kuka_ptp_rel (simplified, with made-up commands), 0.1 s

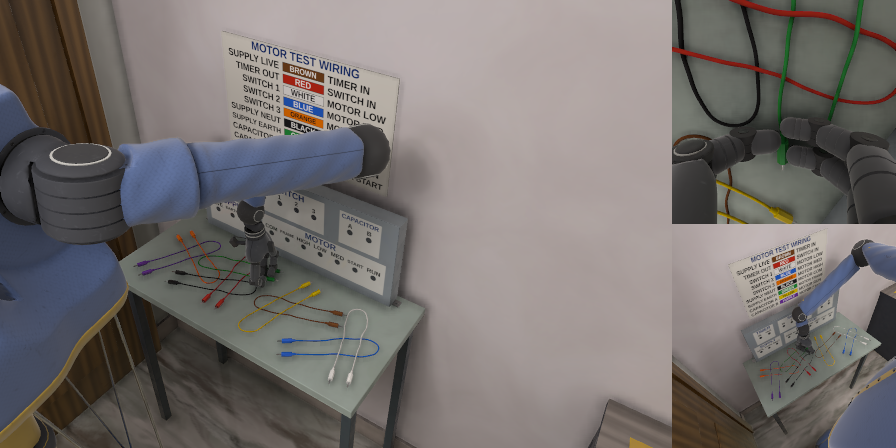R joints 81 33 -120 104 -61 -21 151, 651 -189 5, 6 -8 -99, 99 16 5, 2, tips 0 -15 158, 15 6 160, -15 14 159. Torso joints 905. Camera -417 -861 1178, 73 30 -61, 40 -91 3

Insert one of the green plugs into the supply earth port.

PTP_REL {A1 0.15, A2 0.07, A3 0.10, A4 0.18, A5 -0.20, A6 0.08, A7 0.11}
GRIP(0.0)
SET_thumb({thumb_x 0.0, thumb_y 1.1, thumb_z -0.7})
